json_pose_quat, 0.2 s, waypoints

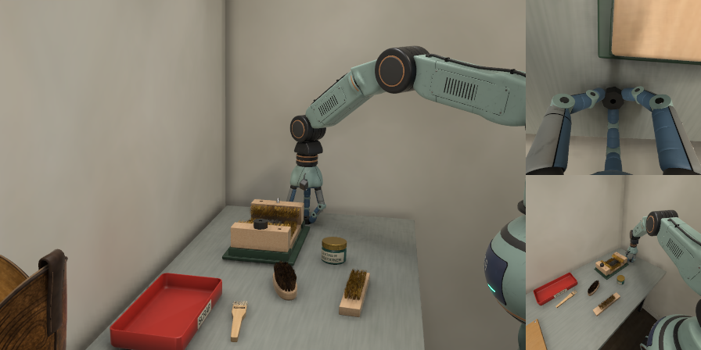R 518 -414 18, 0 0 -100, 88 -47 0, 27, tips 0 -22 146, 19 11 146, -19 10 146. Base. Camera 357 1185 529, 17 -96 -24, -98 -18 1
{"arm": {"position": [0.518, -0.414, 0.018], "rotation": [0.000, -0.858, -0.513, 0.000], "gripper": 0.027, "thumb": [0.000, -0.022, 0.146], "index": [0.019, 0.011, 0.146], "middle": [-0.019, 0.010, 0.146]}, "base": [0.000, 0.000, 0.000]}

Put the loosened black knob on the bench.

{"arm": {"position": [0.518, -0.414, 0.017], "rotation": [0.000, -0.861, -0.509, 0.000], "gripper": 0.013, "thumb": [0.000, -0.020, 0.145], "index": [0.016, 0.009, 0.145], "middle": [-0.017, 0.008, 0.145]}}
